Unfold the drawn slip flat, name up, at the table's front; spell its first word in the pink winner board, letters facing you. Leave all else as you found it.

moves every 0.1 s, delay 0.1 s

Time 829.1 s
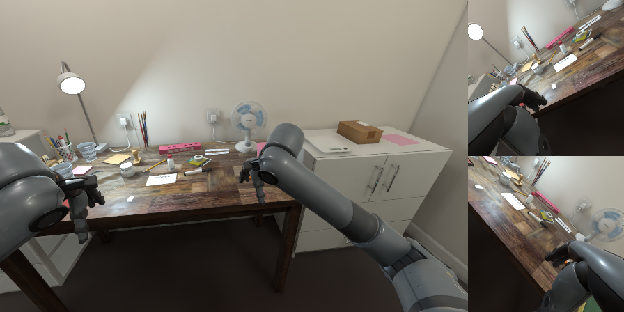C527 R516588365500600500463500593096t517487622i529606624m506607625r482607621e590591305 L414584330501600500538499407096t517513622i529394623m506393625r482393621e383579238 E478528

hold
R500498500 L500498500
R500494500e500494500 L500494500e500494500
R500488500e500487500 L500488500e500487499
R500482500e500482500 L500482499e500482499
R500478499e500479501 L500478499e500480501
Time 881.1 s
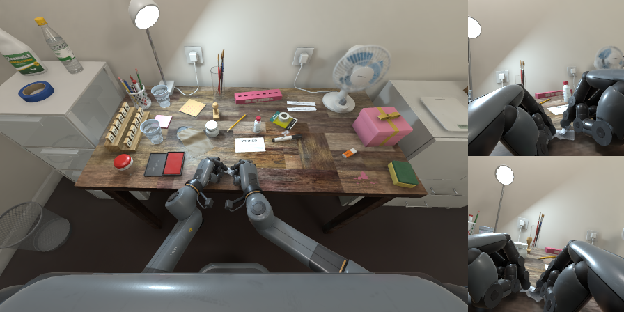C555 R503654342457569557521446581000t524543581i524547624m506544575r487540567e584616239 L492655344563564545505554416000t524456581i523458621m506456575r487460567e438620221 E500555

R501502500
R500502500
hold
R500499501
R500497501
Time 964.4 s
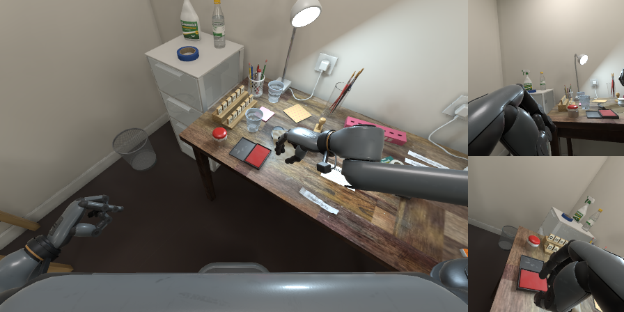C554 R542617334479598507445482581020t517528624i525565625m506564625r487541566e627542256 L421623292563564544503554416000t524456581i523453624m506456575r487460567e409572174 E500555

B548500500
B555500500
B558500500
B557500500
B552500500
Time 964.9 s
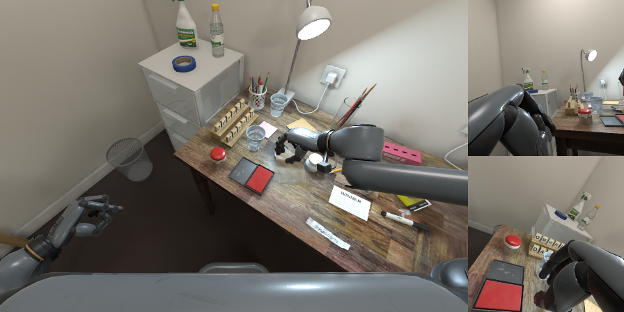C555 R542617334479598506445483581020t517528624i525565625m506564625r487541566e627541256 L421623291563565543503554416000t524456581i523453624m506456575r487460567e409572174 E500555

B543500500
B532500500
B518500500
hold
hold
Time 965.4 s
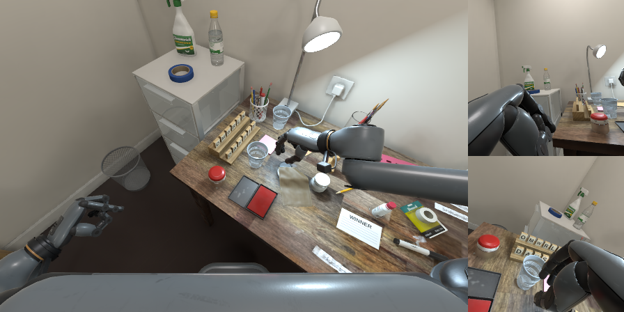C555 R542617334479598506444483581020t517528624i525565625m506564625r487541566e627541255 L421623291563565543503554416000t524456581i523453624m506456575r487460567e409572173 E500555

hold
hold
hold
hold
hold
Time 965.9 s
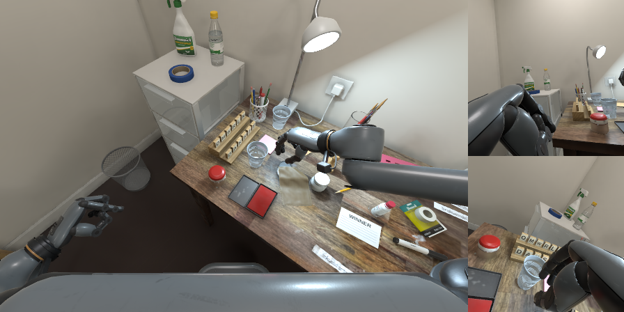C555 R542617334479598506445483581020t517528624i525565625m506564625r487541566e628541256 L421623291563565543503554416000t524456581i523453624m506456575r487460567e409572174 E500555

hold
hold
hold
E494500
E472497
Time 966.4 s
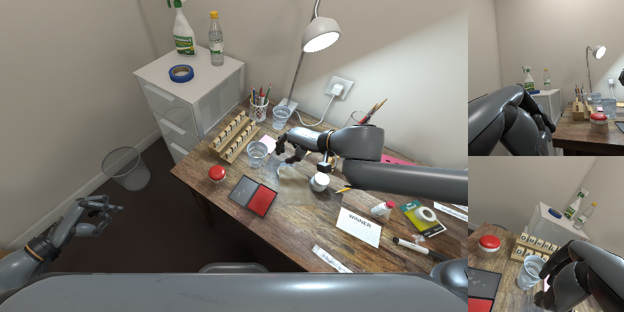C555 R541617334479598506444483581020t517528624i525565625m506564625r487541566e627541257 L421623290563565544503554416000t524456581i523453624m506456575r487460567e409572174 E500555

E444493
E423489
E423489
E445492
hold
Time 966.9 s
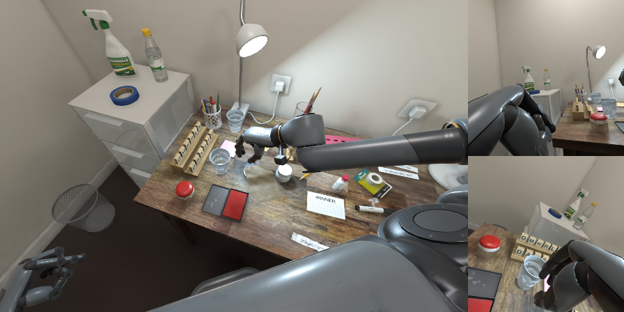C552 R503618341478598499419483557020t517528624i525565625m506564625r487541566e610542298 L405624258544565563532554422000t524456581i523453624m506456575r487460567e435573144 E479552

hold
hold
hold
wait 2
R493501506500498501500
R485503514501496501500
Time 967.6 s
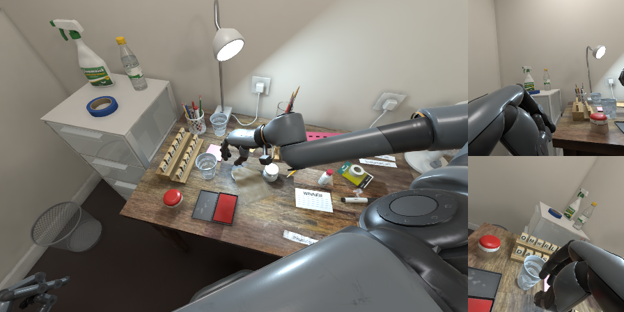C552 R500618341478598498418483554020t517528624i525565625m506564625r487541566e608543302 L405624256542565564534554423000t524456581i523453624m506456575r487460567e437573143 E478552

R479506522502495502500
R473507527502493503500
R470507530502492503500
R468506531503492503500
R467507532503492503500
